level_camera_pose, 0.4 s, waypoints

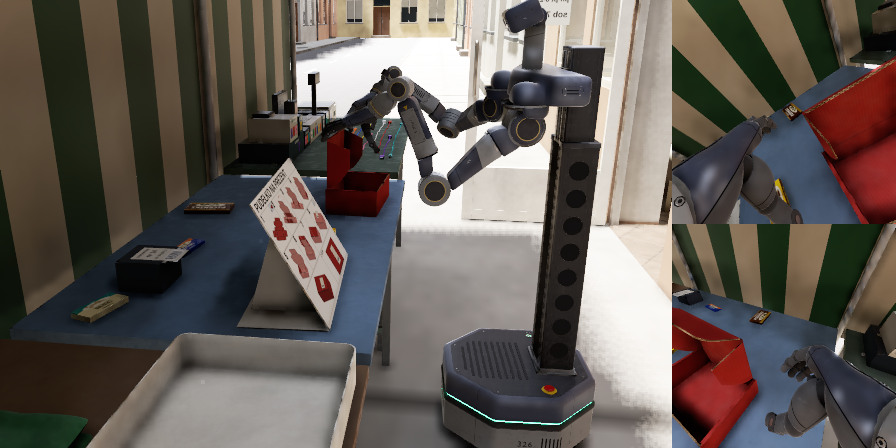R 90 371 2259, -1 85 -53, -100 0 2, 63, tips 15 8 124, 21 85 125, 4 85 125, -13 86 122, -28 88 109. L 40 363 1841, -17 97 16, 96 20 -20, 96, tips 15 32 110, 21 -126 110, 4 -127 111, -13 -127 108, -30 -122 87. Base. Camera 1398, 0 31 95, 100 1 0
R523593815499585447400500502063t500500500i500500500m500500500r500500500l500500500 L510591710483597516596520480096t500500500i500500500m500500500r500500500l500500500 B500500500

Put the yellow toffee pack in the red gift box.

Ri500501499 L492619688494600501600506492096m500501500
